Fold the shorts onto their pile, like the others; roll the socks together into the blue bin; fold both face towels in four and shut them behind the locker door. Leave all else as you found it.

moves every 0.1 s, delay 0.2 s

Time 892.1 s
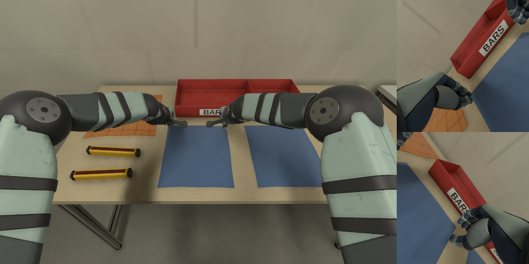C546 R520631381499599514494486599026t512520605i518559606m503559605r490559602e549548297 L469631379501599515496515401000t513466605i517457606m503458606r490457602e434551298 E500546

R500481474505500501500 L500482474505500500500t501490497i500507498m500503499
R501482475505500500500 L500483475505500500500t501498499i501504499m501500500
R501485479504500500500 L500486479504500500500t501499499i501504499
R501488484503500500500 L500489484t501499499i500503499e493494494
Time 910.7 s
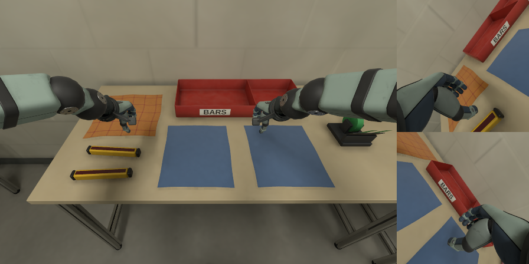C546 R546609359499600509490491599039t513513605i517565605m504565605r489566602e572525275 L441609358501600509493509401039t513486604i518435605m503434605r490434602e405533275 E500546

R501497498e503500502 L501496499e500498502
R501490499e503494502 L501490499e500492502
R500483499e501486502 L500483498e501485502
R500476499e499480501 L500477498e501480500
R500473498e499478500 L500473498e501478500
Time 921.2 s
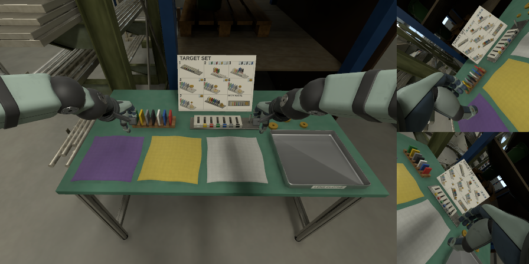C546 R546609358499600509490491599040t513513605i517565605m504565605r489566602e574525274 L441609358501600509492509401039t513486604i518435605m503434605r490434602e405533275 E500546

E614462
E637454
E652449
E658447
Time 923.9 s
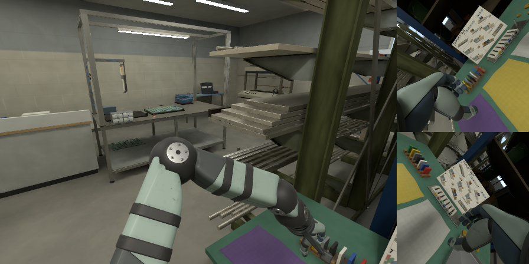C519 R626621280506600507565491576040t513513605i517565605m504565605r489566602e584537202 L552621355507600506423509436039t513486604i518435605m503434605r490434602e467545324 E546518

E318506
E315506
E316506
E320506
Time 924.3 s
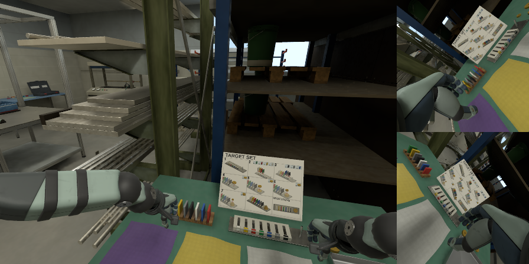C520 R564620349500600509504491600040t513513605i517565605m504565605r489566602e579536262 L460620363502600509479509403039t513486604i518435605m503434605r490434602e412544285 E508520

E328506
E339505
E353505
E370504
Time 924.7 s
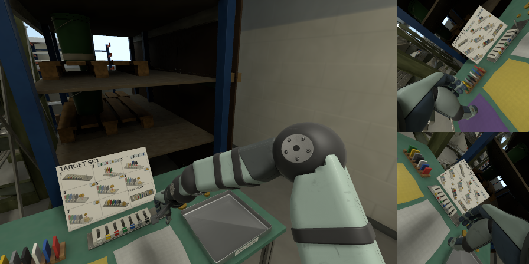C521 R455620361494600507432491573040t513513605i517565605m504565605r489566602e528536310 L372620296495600507554509417039t513486604i518435605m503434605r490434602e394543208 E463521

E389504
E410503
E433502
E457501
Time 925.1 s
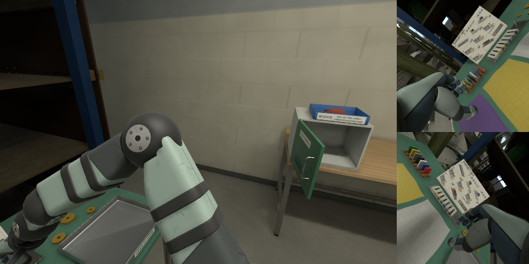C522 R386619314491600502403491522040t513513605i517565605m504565605r489566602e474535314 L354619214492600503592509462039t513486604i518435605m503434605r490434602e421543153 E428522

hold
hold
hold
hold
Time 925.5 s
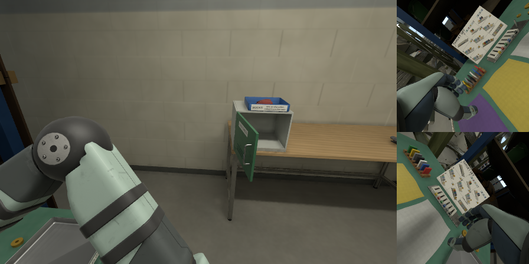C523 R368619286491600500400491498040t513513605i517565605m504565605r489566602e454535306 L360619181491600501598509484039t513486604i518435605m503434605r490434602e440543138 E415523

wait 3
E506502
E524507
E552514
E584523
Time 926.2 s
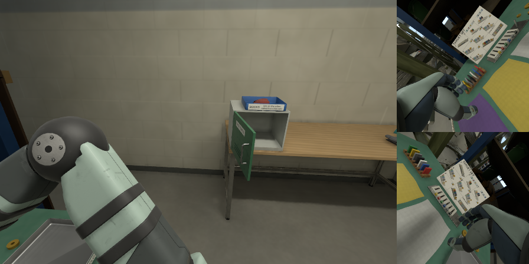C523 R368619286491600500400491499040t513513605i517565605m504565605r489566602e454535306 L360619181491600501598509484039t513486604i518435605m503434605r490434602e440543138 E415523

E613530
E637536
E652540
E659542
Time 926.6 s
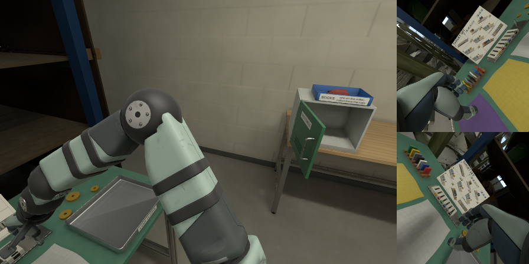C529 R399616328492600503407491535040t513513605i517565605m504565605r489566602e486532316 L353616233492600504586509450039t513486604i518435605m503434605r490434602e412540164 E436529

E656542
E644539
E624534
E597526
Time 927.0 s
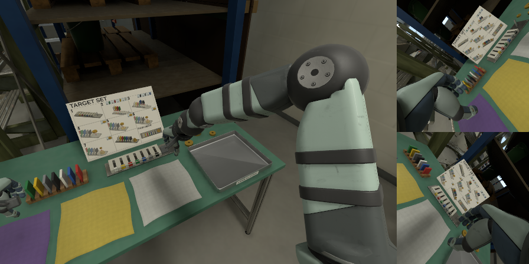C539 R485612367496600508449491585040t513513605i517565605m504565605r489566602e545528302 L390612321497600508536509407039t513486604i518435605m503434605r490434602e393536230 E475539

E565517
hold
hold
hold
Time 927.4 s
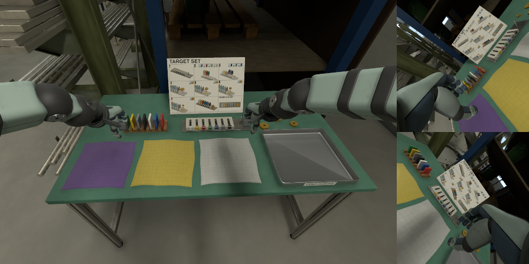C545 R542609360499600509487491599040t513513605i517565605m504565605r489566602e572525277 L437609356500600509496509400039t513486604i518435605m503434605r490434602e403533272 E498545

hold
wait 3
B499499498
B497497494
B495494488
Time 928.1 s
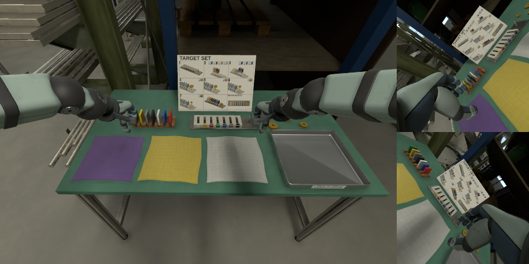C546 R546609359499600509490491599040t513513605i517565605m504565605r489566602e573525275 L441609358501600509493509401039t513486604i518435605m503434605r490434602e405533275 E500546

B492490480
B488486473
B485483467
B482480461
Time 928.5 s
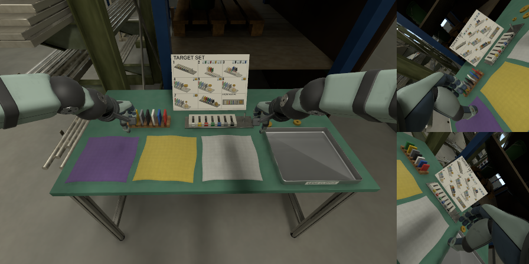C546 R546609358500600509490491599040t513513605i517565605m504565605r489566602e574525274 L441609357501600509493509401039t513486604i518435605m503434605r490434602e406533274 E500546

B480477455
B477475449
B475473444
B472470439
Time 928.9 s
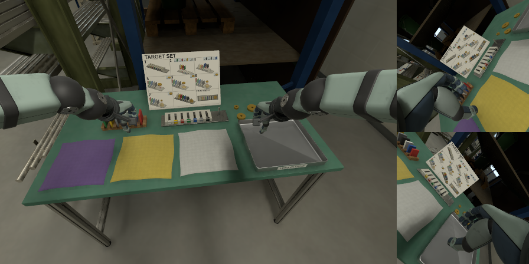C546 R546609358499600509490491599040t513513605i517565605m504565605r489566602e574525274 L441609357501600509493509401039t513486604i518435605m503434605r490434602e405533274 E500546

B470468435
B468466431
B466464427
B464463423
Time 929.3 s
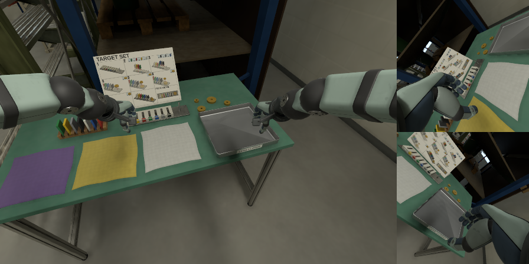C546 R546609358499600509490491599040t513513605i517565605m504565605r489566602e574525274 L441609357501600509493509401039t513486604i518435605m503434605r490434602e405533274 E500546

B463462421
B462461419
B462460417
B461460416
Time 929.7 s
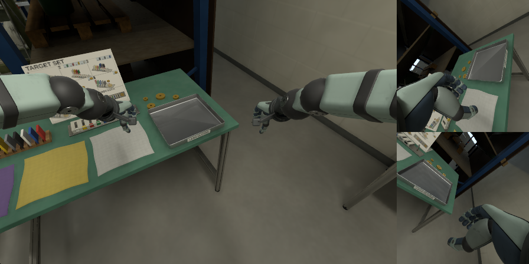C546 R546609358499600509490491599040t513513605i517565605m504565605r489566602e573525274 L441609357501600509493509401039t513486604i518435605m503434605r490434602e404533274 E500546

B461460416
B460460416
B461460417
B462460418
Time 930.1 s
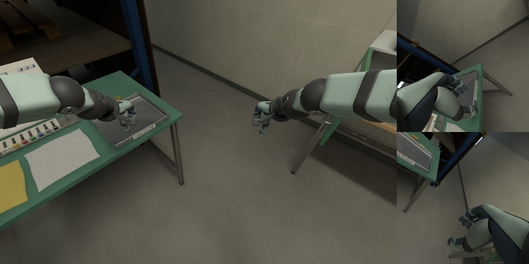C546 R546609358499600509490491599040t513513605i517565605m504565605r489566602e573525274 L441609357500600509493509401039t513486604i518435605m503434605r490434602e404533274 E500546

B463461419
B464462421
B465463425
B466465428
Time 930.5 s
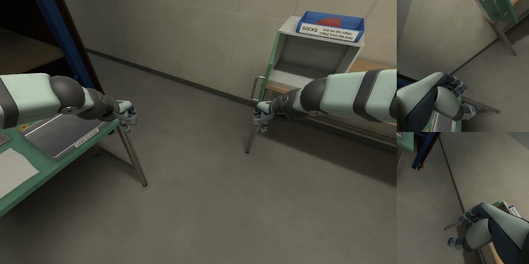C546 R546609358499600509490491599040t513513605i517565605m504565605r489566602e573525274 L441609357500600509493509401039t513486604i518435605m503434605r490434602e404533274 E500546

B468467432
B471469436
B473471441
B475473445
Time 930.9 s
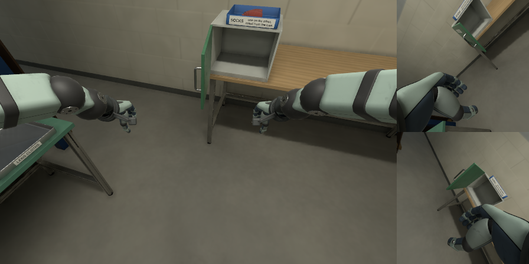C546 R546609359499600509490491599040t513513605i517565605m504565605r489566602e573525274 L441609358500600509493509401039t513486604i518435605m503434605r490434602e404533274 E500546

B478476451
B481479457
B484481463
B486484469
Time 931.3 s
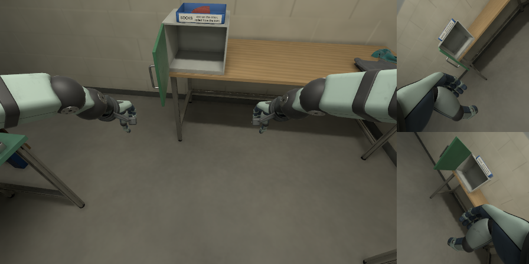C546 R546609359499600509490491599040t513513605i517565605m504565605r489566602e573525275 L441609358500600509493509401039t513486604i518435605m503434605r490434602e404533275 E500546

B489488475
B492491482
B496494489
hold
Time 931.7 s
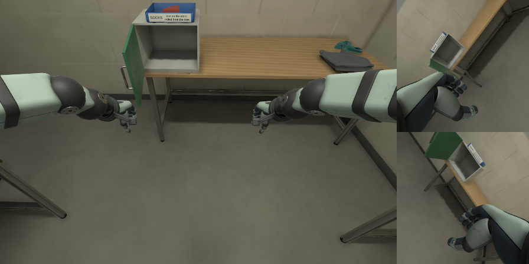C546 R546609359499600509490491599040t513513605i517565605m504565605r489566602e572525275 L440609358500600509493509401039t513486604i518435605m503434605r490434602e404533275 E500546

B502498496
B505496491
B509492483
B513488476
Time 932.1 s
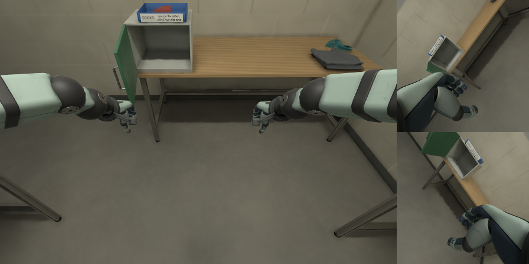C546 R546609359499600509490491599040t513513605i517565605m504565605r489566602e573525275 L441609358501600509493509401039t513486604i518435605m503434605r490434602e405533275 E500546

B516484469
B519480463
B522477457
B525474451
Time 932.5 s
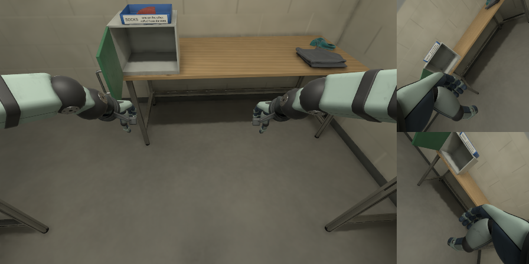C546 R546609359499600509490491599040t513513605i517565605m504565605r489566602e574525275 L441609358501600509493509401039t513487604i518435605m503434605r490434602e406533275 E500546

B528472445
B531469440
B533466435
B535463431
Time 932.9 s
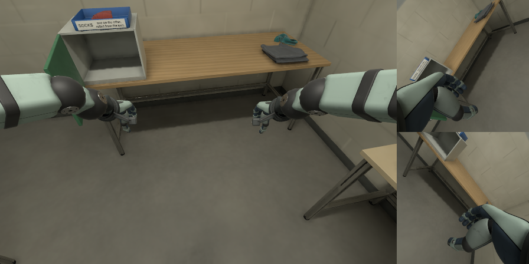C546 R546609359499600509490491599040t513513605i517565605m504565605r489566602e574525275 L441609358501600509493509401039t513487604i518435605m503434605r490434602e405533275 E500546

B536461427
B538460424
B539458421
B540457419
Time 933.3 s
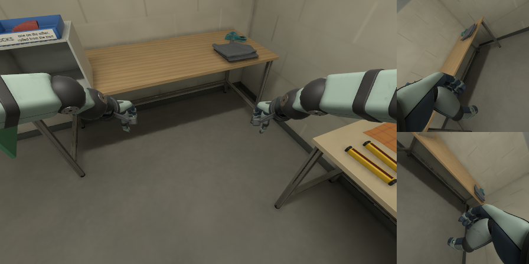C546 R546609359499600509490491599040t513513605i517565605m504565605r489566602e574525274 L441609358501600509493509401039t513487604i518435605m503434605r490434602e405533274 E500546

B541456417
B542456416
B542455416
B541455416
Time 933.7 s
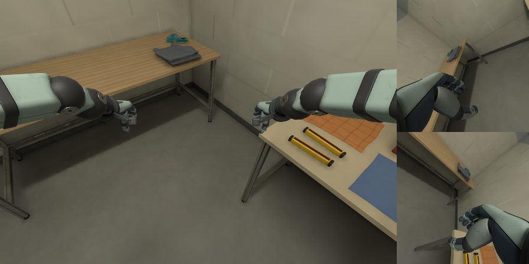C546 R546609358499600509490491599040t513513605i517565605m504565605r489566602e578525274 L441609357501600509493509401039t513487604i518435605m503434605r490434602e409533280 E500546

B541455417
B541456418
B540457420
B539459422
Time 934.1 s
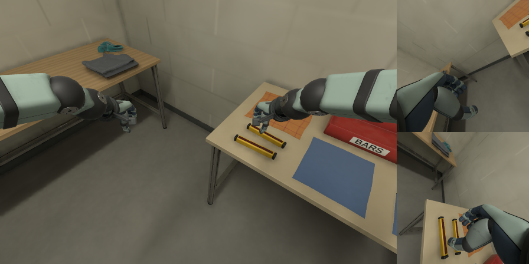C546 R546609358499600509490491599040t513513605i517565605m504565605r489566602e574525274 L441609357501600509493509401039t513487604i518435605m503434605r490434602e405533274 E500546

B537461426
B535463429
B533465433
B532467438
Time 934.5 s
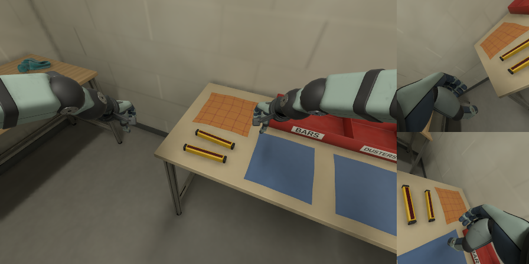C546 R546609358499600509490491599040t513513605i517565605m504565605r489566602e573525274 L441609357501600509493509401039t513486604i518435605m503434605r490434602e404533274 E500546

B530470443
B527473448
B523476454
B520479460
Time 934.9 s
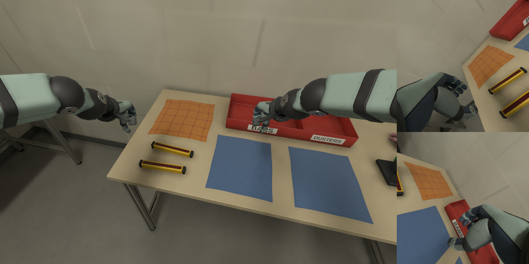C546 R546609358499600509490491599040t513513605i517565605m504565605r489566602e573525274 L441609357500600509493509401039t513487604i518435605m503434605r490434602e404533274 E500546

B517483466
B514487473
B511490480
B508493487
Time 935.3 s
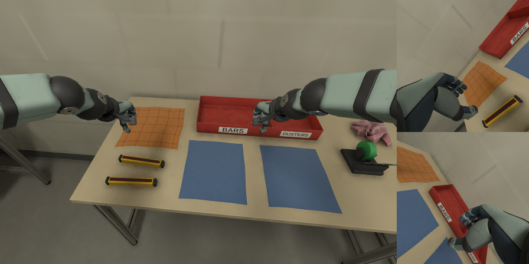C546 R546609358499600509490491599040t513513605i517565605m504565605r489566602e573525274 L441609357500600509493509401039t513487604i518435605m503434605r490434602e404533274 E500546

B504497493
hold
hold
hold
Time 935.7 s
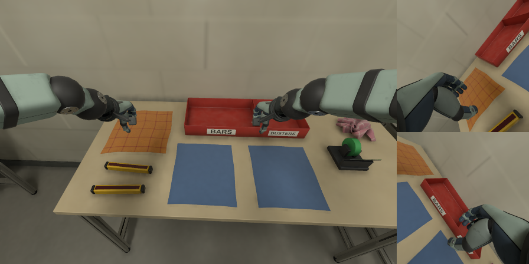C546 R546609358499600509490491599040t513513605i517565605m504565605r489566602e573525274 L441609357500600509493509401039t513487604i518435605m503434605r490434602e404533274 E500546

hold
hold
hold
hold
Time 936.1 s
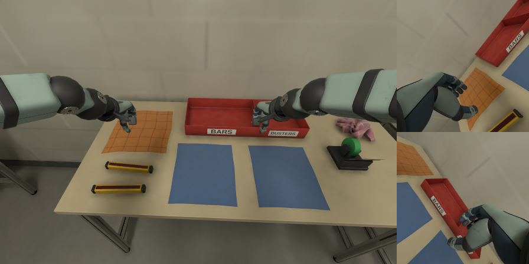C546 R546609359499600509490491599040t513513605i517565605m504565605r489566602e574525275 L441609358501600509493509401039t513487604i518435605m503434605r490434602e405533275 E500546

hold
hold
R500502499 L500502499
R500509499e499511502 L500508499e501510502
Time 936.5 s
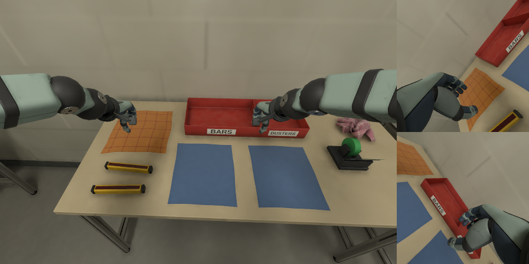C546 R546609359499600509490491599040t513513605i517565605m504565605r489566602e573525275 L441609358501600509493509401039t513487604i518435605m503434605r490434602e404533274 E500546

R500516499e499519501 L500516499e501518501
R500522499e499524502 L500522499e501523502
R500525499e499525504 L501526499e501524504
R501525499e499524504 L501525499e501524504
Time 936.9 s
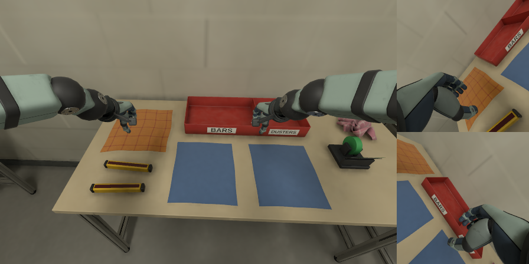C546 R546609359499600509490491599040t513513605i517565605m504565605r489566602e573525275 L441609358501600509493509401039t513487604i518435605m503434605r490434602e404533275 E500546

R501521499e499522502 L500521499e501522502
R500520498e500522502 L500519499e501521501
R500519498e500522502 L500519498e501521502
R500519499e499521502 L501519498e501521502
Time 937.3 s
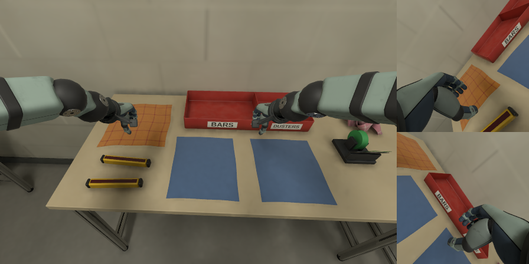C546 R546611359499600509490491599040t513513605i517565605m504565605r489566602e573526275 L441611358501600509493509401039t513487604i518435605m503434605r490434602e405533275 E500546

R500519499e499521502 L501519499e501521502
R500516499e499520500 L500516499e501520501
R500509499e499515499 L500509499e501515499
hold
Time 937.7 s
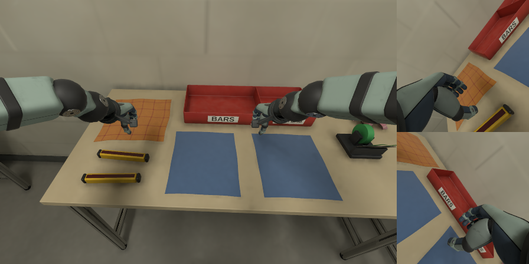C546 R546611359499600509490491599040t513513605i517565605m504565605r489566602e573526276 L441611358501600509493509401039t513487604i518435605m503434605r490434602e405534275 E500546

hold
hold
L500500499
hold
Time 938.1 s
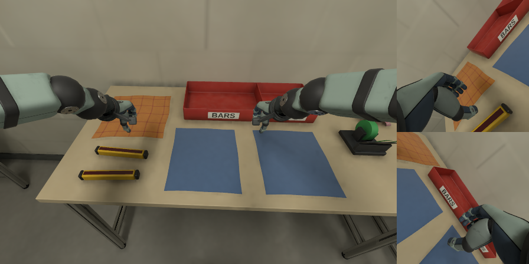C546 R546609359499600509490491599040t513513605i517565605m504565605r489566602e573525275 L441609358501600509493509401039t513487604i518435605m503434605r490434602e405533275 E500546

R499501501t500498500i500501500m500501500r500501500 L504501502t500502500i500499500m500499500r500499500
R495503505 L512503506
R490506511499501500500t500497500i500503500m500503500r500503500 L521507512499500500500t500503500i500497500m500497500r500497500
R486510516i500503500m500503500r500503500 L529510519t500503500i500497500
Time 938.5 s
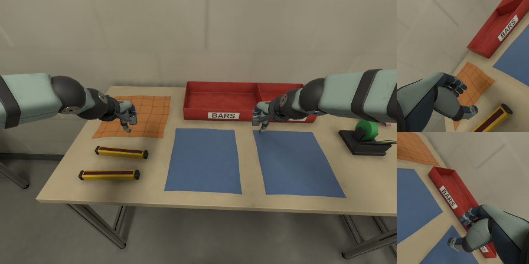C546 R546609359499600509490491599040t513513605i517566605m504566605r489566602e573525275 L441609358501600509493509401040t513487604i518435605m503434605r490434602e405533275 E500546

R483513519498501500500t500498500i500503500m500503500r500503500 L535513522498500500500i500497500m500497500r500497500
R482514520498502500500t500496500i500504500m500504500r500504500 L538514523t500504500i500496500m500496500r500496500
R482514520499502500500t500497500i500502500m500502500r500503500 L537515523499501500500t500503500i500497500m500498500r500497500
R483515518499502500500t500494500i500505500m500505500r500505500 L534516521499501500500t500505500i500495500m500495500r500495500
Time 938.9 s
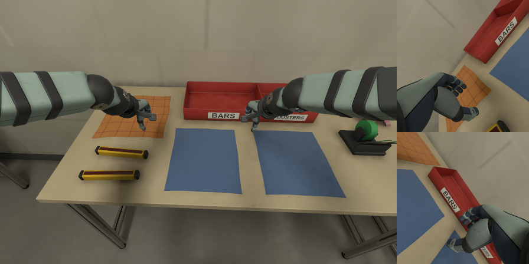C546 R540613366499600507491493599046t513510605i518569605m503569605r489569602e567529282 L453614366500600507493507400046t512490604i518432605m503431605r490431602e417535285 E500546

R484516516499501500500t500498500i500502500m500502500r500502500 L532516519499500500500t500502500i500498500m500498500r500498500
R486516514498501500500t500495500i500505500m500505500r500505500 L528517516498500500500t500505500i500496500m500495500r500496500
R489516512498502500500t500497500i500502500m500503500r500502500 L523517514t500502500i500498500m500498500r500498500
R491517510t500494500i500505500m500506500r500505500 L519517511499500500500t500505500i500495500m500495500r500495500
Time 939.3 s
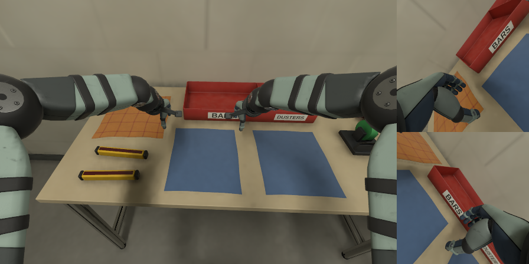C546 R532620374500600504494496600055t513506605i518573605m503573605r489573602e558537290 L468621375500600504492504400054t512494604i518427605m503427605r490426602e432542294 E500546

R492517507499501499500t500497500i500503500m500503500r500503500 L514518508499500500500t500502500i500498500m500498500r500498500
R495517504498502499500t500495500i500506500m500505500r500506500 L510518505498500500500t500505500i500495500m500496500r500496500
R497518501i500503500m500503500r500503500 L505519503t500502500i500498500m500498500r500498500
R499519500t500495500i500505500m500505500r500505500 L501520501t500505500i500495500m500495500r500495500
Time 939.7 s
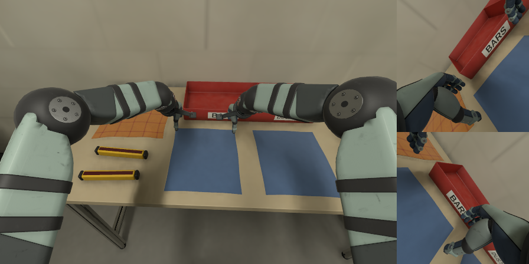C546 R528628379500600501496499600064t512501605i518577605m503578605r489578602e552545295 L477629381500600501492501400062t512498604i518423605m503423605r489422602e443551299 E500546

R500520499m500503500 L500521499t500504500i500496500m500496500r500496500
R500521498i500502500 L500521498
R500519499 L500520498
R500516499 L499518499
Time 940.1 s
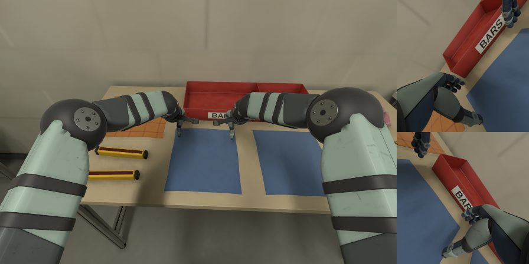C546 R527637380500600500497500600075t512496605i518583605m503583605r489583603e550551298 L478638382500600500492500400072t512503604i518418606m503419605r489418602e445558301 E500546

R500514499 L499514499
R500511498 L500511498
R500509498 L500509499
R500506499 L500507499
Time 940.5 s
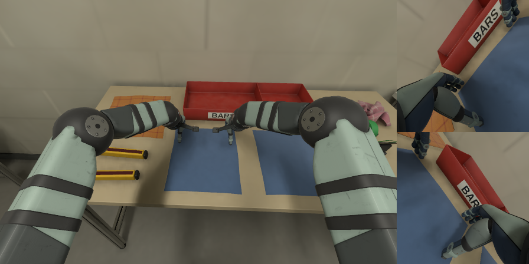C546 R527644380500600500497500600075t512495605i518583606m503583605r489584603e549556300 L478646382500600500492500400074t512504604i518417606m503417605r489417602e446563302 E500546

R500504499 L500504499
L499502498
R500502498 Lm500499500
hold
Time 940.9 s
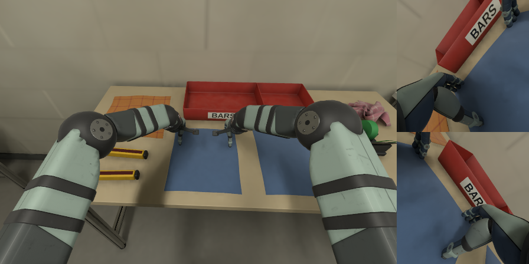C546 R527647380500600501497499600075t512495605i518583606m503583605r489584602e549558301 L478649382500600500492500400074t512504604i518417606m503418605r489417602e447565303 E500546

R500502499 Lt501501500
Lm500499500
hold
L500502499
hold
Rm500501501
L500503498m500499501
hold
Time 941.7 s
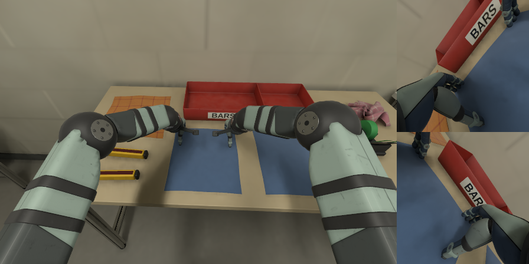C546 R527647380500600501498499600075t512495605i518583606m503583605r489584602e549558301 L478649382500600501492501400075t513505604i518417606m503417605r489417602e447565303 E500546

hold
Rt500502500i500498500m500499500r500498500 Lt500498500m500501500r500501500
Rt500513502i500493501m500496500 Lt500490502i500505501m500503500
Rt501528501i499485502m500492500 Lt500481501i499510501m500506500
Rt502537498i499480501m500488500 Lt501476501i499512501m500507500
Rt502529498i500486500m500491500
Rt502519496i500491499m500494500r500499500 Lt501478498i500508500m500506500r500502500
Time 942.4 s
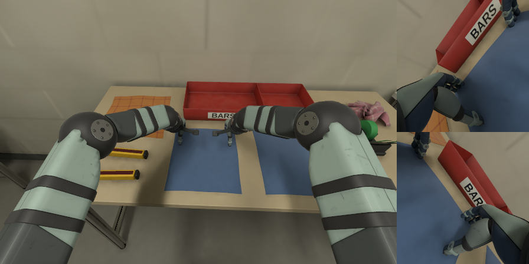C546 R527647380500600501497499600064t512502606i518577606m503580605r489582602e549558301 L478649382500600501492501400070t512502605i518421606m503419605r489418602e447565303 E500546

Rt500499499i500500499m500501500 Lt500512498i501492498m500496500
R500503498499500500500t499488500i501496498m500490500r500481500 Lt500516498i501490499r500501500
Rt498484501i501500499m500494500r500484500 Lt500521498i501489499
Rt499484500i501504499m500498500r500491499 Lt500517498
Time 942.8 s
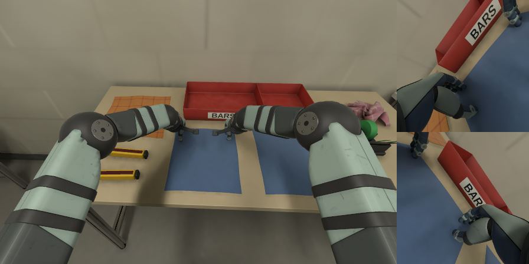C546 R527647381500600501498499600025t514530604i517564606m503571605r489581602e549558302 L478649382500600500492500400047t513487605i517430606m503425605r489419602e447565304 E500546

Rt499483500i500509500m500506500r500504499 Lt500511498i500499500
Rt500480500i500514500m500512500r500509500 Lt500499500
Rt500479498i500516499m500516499r500511500 Lt500494501
Rt500488499i500517498m500517499r500509500 Lt500493501m500500501
